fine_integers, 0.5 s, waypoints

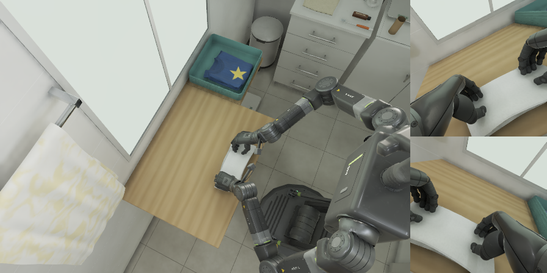R 469 -67 33, -1 26 -96, 100 4 0, 20, tips 15 29 124, 21 64 126, 4 65 125, -13 65 122, -27 67 109. L 462 83 33, 1 -25 -97, -100 -3 0, 19, tips 15 -30 124, 21 -64 125, 4 -64 125, -13 -65 121, -27 -67 109. Base. Camera 329 426 1405, 22 -33 -92, -88 -47 -4
46883,-6708,3252,-20327,-21195,-2729,2037,1521,2913,12450,2120,6435,12555,395,6465,12541,-1251,6530,12171,-2729,6686,10940,46174,8260,3279,21222,-20563,2739,1934,1503,-2978,12402,2095,-6392,12514,371,-6432,12547,-1258,-6518,12134,-2720,-6678,10939,0,0,0

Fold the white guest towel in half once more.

43471,-6817,3181,-20314,-21177,-2703,2004,1510,2862,12448,2116,6400,12598,397,6376,12493,-1253,6473,12178,-2736,6701,10938,42972,8097,3164,21285,-20469,2750,1992,1515,-2943,12410,2093,-6411,12519,355,-6413,12536,-1269,-6460,12135,-2725,-6706,10939,-4,-4,0
